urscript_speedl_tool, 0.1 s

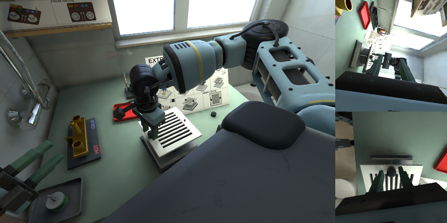R -61 423 341, 0 100 -1, -70 0 72, 40. L -281 327 200, 47 -1 89, -1 -100 0, 45. Base. Head -39 43. Camera 557, 0 69 73, 100 0 0

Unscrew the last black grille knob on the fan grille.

speedl(in_tool([0.000, -0.002, 0.027, 0.00, 0.00, 0.00]), a=5) # right
rq_move(163) # right
speedl(in_tool([0.000, 0.000, 0.000, 0.00, 0.00, 0.00]), a=5) # left
rq_move(151) # left
set_base([0.000, 0.000, 0.00])
set_head([0.00, 0.00])
